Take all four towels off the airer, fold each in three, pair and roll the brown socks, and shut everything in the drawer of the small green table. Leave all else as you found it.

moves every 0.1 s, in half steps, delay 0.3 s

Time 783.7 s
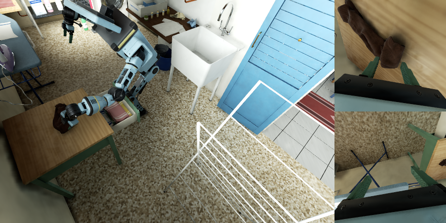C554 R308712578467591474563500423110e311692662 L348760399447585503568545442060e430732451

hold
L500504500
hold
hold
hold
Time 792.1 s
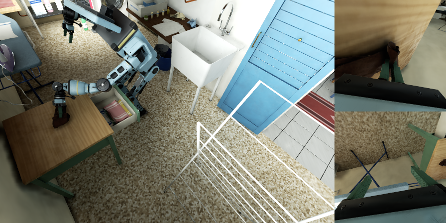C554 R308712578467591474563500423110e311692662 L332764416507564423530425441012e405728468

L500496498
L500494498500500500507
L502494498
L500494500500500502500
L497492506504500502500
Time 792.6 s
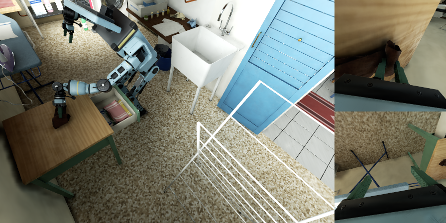C554 R308712578467591474563500423110e311692662 L332763416505564424529426440029e406728467

L492492515506500503504
L490490519507500505500
L490492521508500503500
L490492519508500503500
L490492517509500505505
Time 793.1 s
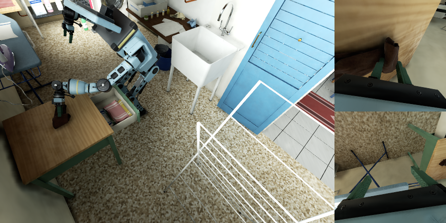C554 R308712578467591474563500423110e311692662 L331761417504567426531428438034e406728467

L495488513515500507500e503490492
L499482506519498510504e507486485
L500478500519498510500
L500480500521498510503
L498478500521498512500
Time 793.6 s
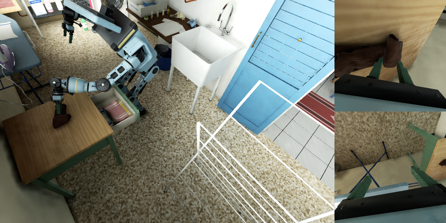C554 R308712578467591473563500423110e311692662 L329758422501574433534437430043e405727467

L498478502521500512504
L500478502521500510500
L502480500521498510503
L503490494521496512500
L507498489524496514504
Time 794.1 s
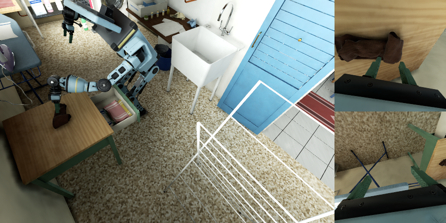C554 R308712578467591474563500423110e312692662 L329752422493586449541456420050e407724463

L508502485524496514500
L508502485524496516503
L508502485524496516500
L509502487524496514503
L508502485522496514500
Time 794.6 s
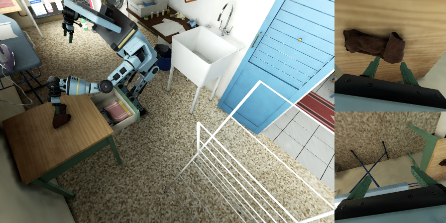C554 R308712578467591474563500423110e312692662 L330750420484593468547478414060e409722460

L508502485522496516504
L508500485524496516500
L509498487524496514503
L508498485524496514500
L507500487522498514500
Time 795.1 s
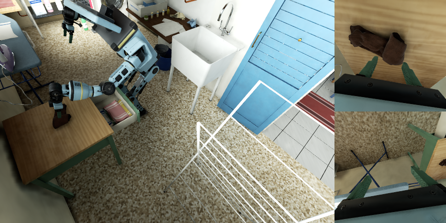C554 R308712578467591473563500423110e312692662 L333751416471595488551504414067e413723457

L505500491513498509500
hold
hold
L500500500500500500500
L500502500502500502500
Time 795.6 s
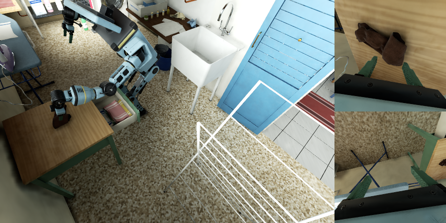C554 R308712578467591474563500423110e312692662 L334751413462592503552524418070e415722455

L502510496507498505500
L505518489511494509497
L507520485513494511500
L505520485513494513500
L505522487513492513500
L507522489513494511500
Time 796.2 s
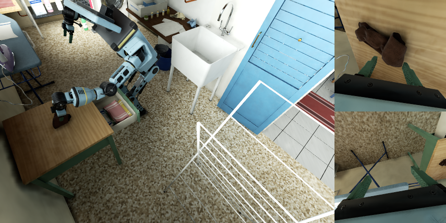C554 R308712578467591473563500423110e312692662 L335753412458591506553530420070e416723455

L503522492509496507500
L500522498504498504500
L498522502502498502500
L500522502502498502500
L500524502502498502500
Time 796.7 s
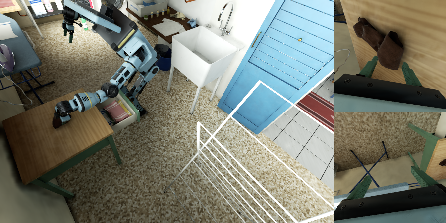C554 R308712578467591474563500423110e312692662 L336758409449585514553544427067e419724454

L500522502502498502500
L498512502
hold
L500500500
hold
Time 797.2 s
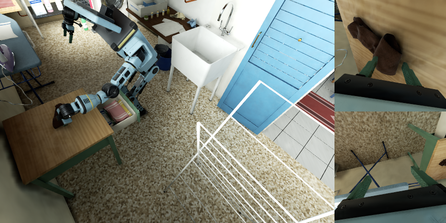C554 R308712578467591474563500423110e312692662 L336764409447584515553547429067e419727455

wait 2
L500504500
L500506500
L500506500
L500506500
L500508500
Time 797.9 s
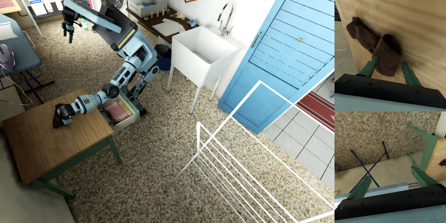C554 R308712578467591474563500423110e312692662 L336765409447584516553547430067e419727455

L500500500
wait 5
L498500502502500500495
hold
L496502504500500500495
L496504504500500500495
